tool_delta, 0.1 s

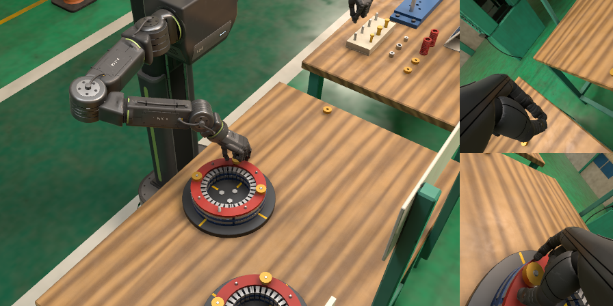R 12 1094 1024, 0 100 1, 100 0 -5, 28, tips 12 12 104, 13 67 105, 6 36 60, -9 34 52, -18 33 47. L 412 934 1505, 0 100 0, -58 1 82, 0, tips 12 -33 103, 16 -42 105, 5 -37 57, -8 -34 51, -18 -34 46. Base. Camera 1172, -1 72 69, 100 1 0

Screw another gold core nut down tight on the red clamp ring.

R501500501500500499499t501500500i500499500m500500503r500500502l500500501 L500500500t500496499i500498500m500500501r500500500l500500500 B500500500
